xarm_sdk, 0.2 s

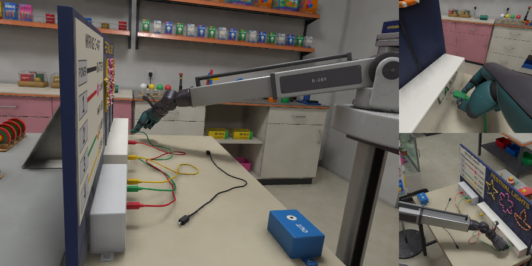R 785 -551 51, 58 -4 -82, -5 -100 0, 0, tips 17 36 122, 16 61 122, 7 33 73, -8 29 66, -17 30 59. Base. Camera 934 773 363, -31 -92 -23, -95 30 7
arm.set_servo_cartesian([784.9, -550.7, 51.0, 179.7, -35.3, -3.0])
arm.set_gripper_position(0)
arm.move_thumb(16.7, 35.9, 121.5)
arm.move_index(16.0, 60.7, 121.9)
arm.move_middle(7.0, 32.7, 73.0)
arm.move_ring(-8.2, 29.1, 66.3)
arm.move_little(-17.1, 30.4, 58.6)
base.move(0.0, 0.0, 0.0)

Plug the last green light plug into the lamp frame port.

arm.set_servo_cartesian([788.2, -549.9, 51.8, 179.7, -35.4, -3.4])
arm.move_thumb(16.8, 42.4, 119.4)
arm.move_index(17.0, 54.1, 120.9)
arm.move_ring(-8.7, 29.1, 65.2)
arm.move_little(-16.0, 30.6, 59.1)
